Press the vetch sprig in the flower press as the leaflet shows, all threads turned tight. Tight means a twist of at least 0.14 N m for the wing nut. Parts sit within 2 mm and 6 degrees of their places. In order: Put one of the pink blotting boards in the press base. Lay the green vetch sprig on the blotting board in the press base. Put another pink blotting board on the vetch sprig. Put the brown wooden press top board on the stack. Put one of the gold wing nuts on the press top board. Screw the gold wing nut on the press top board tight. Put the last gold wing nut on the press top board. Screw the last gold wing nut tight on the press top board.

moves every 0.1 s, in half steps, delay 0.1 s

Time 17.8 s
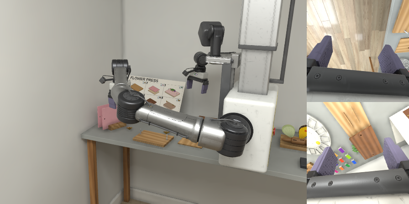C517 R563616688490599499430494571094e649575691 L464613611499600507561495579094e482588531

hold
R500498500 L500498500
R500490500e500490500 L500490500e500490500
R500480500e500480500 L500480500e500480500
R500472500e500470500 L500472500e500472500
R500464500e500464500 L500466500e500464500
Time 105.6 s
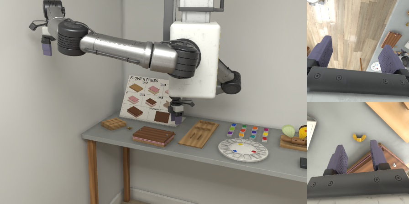C517 R537668700504600501539499408048e607598669 L396550597497600507539495592094e434525524

R504542497501530498500
R503534499501520498500
R503526499501510498500
R502514501
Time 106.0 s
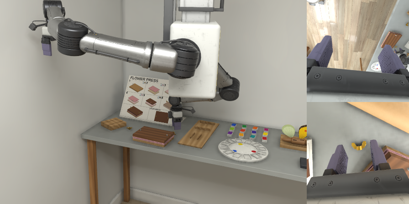C517 R538677699505600500515500401048e604605662 L396550597497600507539495592094e434525524

hold
hold
R500506500501500503500
R500512500
R501520498
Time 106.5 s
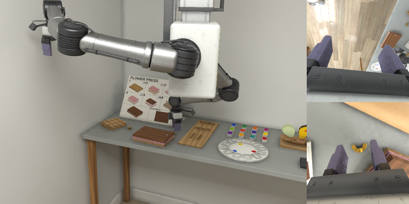C517 R538679699505600501515500401048e604606661 L396550597497600507539495592094e434525524

R500526500
R500526500
R500522500
R500516500
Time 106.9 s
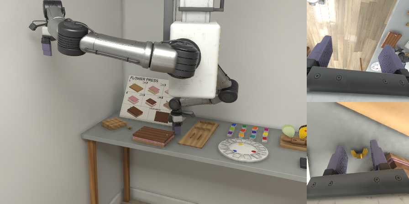C517 R538684699505600501515500401048e602607661 L396550597497600507539495592094e434525524

R500510500500502500500
hold
hold
R499500502500500500497
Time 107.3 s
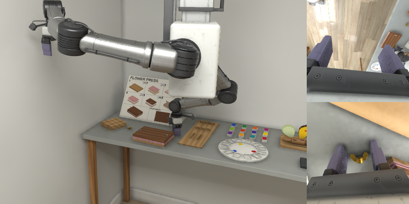C517 R538687699505600501514500401048e601608660 L396550597497600507539495592094e434525524

hold
R500500500
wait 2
R500500500500500500497
hold
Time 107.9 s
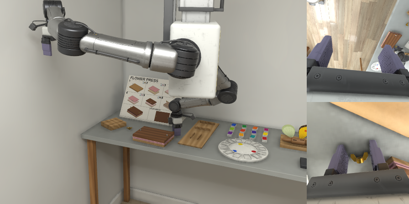C517 R538687699505600501514500401045e601608660 L396550597497600507539495592094e434525524

R500500500500500500497
hold
R500500500500500500497
hold
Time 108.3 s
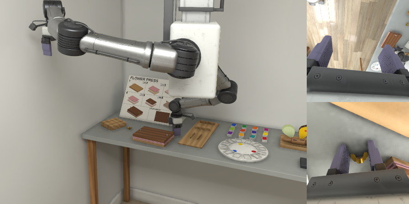C517 R538687699505600501514500401039e601608660 L396550597497600507539495592094e434525524

R500500500500500500497
hold
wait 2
R500500500500500496500
R500498500502500490500
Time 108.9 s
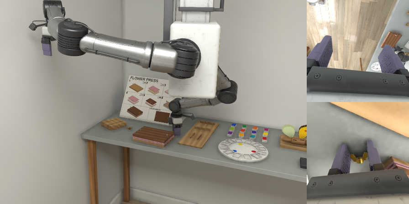C517 R538687699505600501514500401035e601608660 L396550597497600507539495592094e434525524

R500496500503500484500
R500496500503500479500
R499496502504500473500
R500496500503500470500
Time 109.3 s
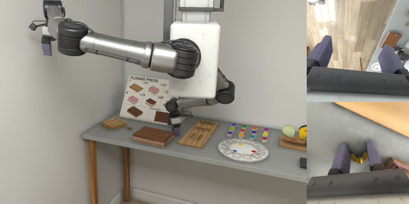C517 R539686699516599503514500401035e599610663 L396550597497600507539495592094e434525524

R500494500504500469500e469518519
R500494500505500469500
R498494499505500471500
R500494500503500475500
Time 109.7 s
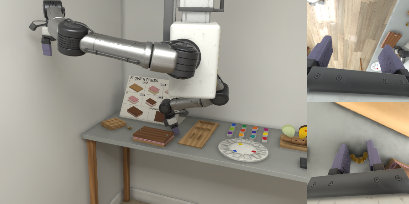C517 R538685699540591506514501401035e592613667 L396550597497600507539495592094e434525524

R500496500503500479500
R500498500503500484500
R500498500501500487500
R498498499500500491513
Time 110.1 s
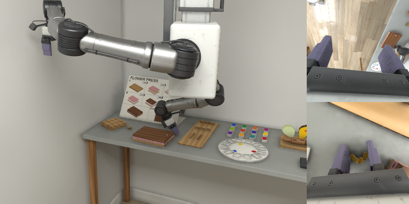C517 R538684699553584508514501401035e587615671 L396550597497600507539495592094e434525524

R500500500500500496500
R500500500
hold
hold
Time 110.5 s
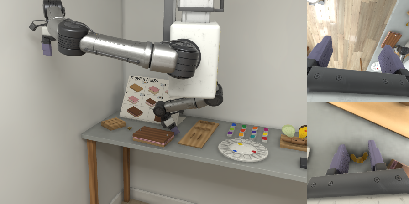C517 R538684699555583508514500401045e585616671 L396550597497600507539495592094e434525524

hold
hold
hold
R500482500499500506500
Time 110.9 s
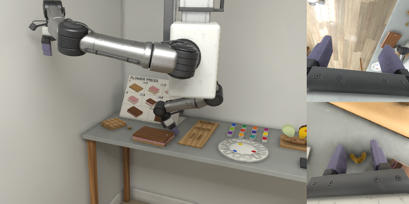C517 R538684699555583508514500401048e585616671 L396550597497600507539495592094e434525524

R502462501498500514500
R503442504496500522500
R501430503495498529500
R502438501495498535500
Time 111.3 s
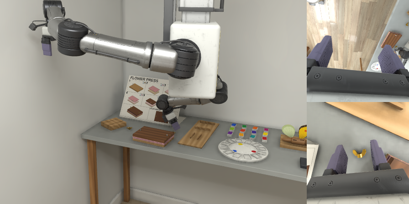C517 R538674699544589507514500401048e591612671 L396550597497600507539495592094e434525524

R502458501493500539500
R502488501494500541500
R501516503495500540500
R500542500496500533500e517502455
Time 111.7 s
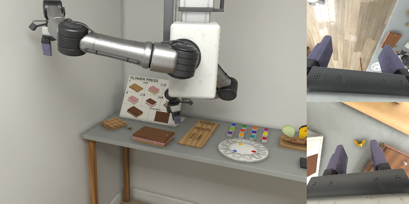C517 R539668699516599503515500401048e602606665 L396550597497600507539495592094e434525524

R500556500497500525500e504510462
R500548500497498516500e498510477
R500532500498498508500e496508489
R499516502
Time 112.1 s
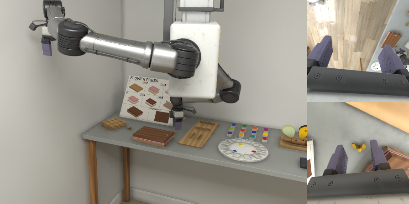C517 R539678699500600500516500401048e604607657 L396550597497600507539495592094e434525524

hold
hold
hold
R500506500500502500500
R500514500
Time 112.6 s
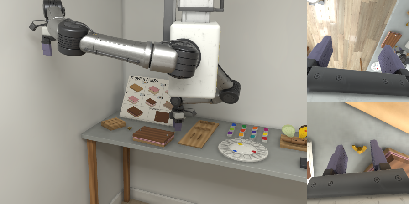C517 R539679700500600500516500401048e604607657 L396550597497600507539495592094e434525524

R500522500500502500500
R501526498501502498500
R501524498
R498522499500502500500
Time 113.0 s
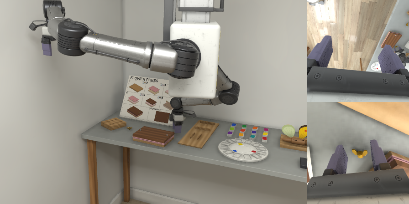C517 R539683700500600500514500401048e602609656 L396550597497600507539495592094e434525524

R499516502
R500512500
hold
hold
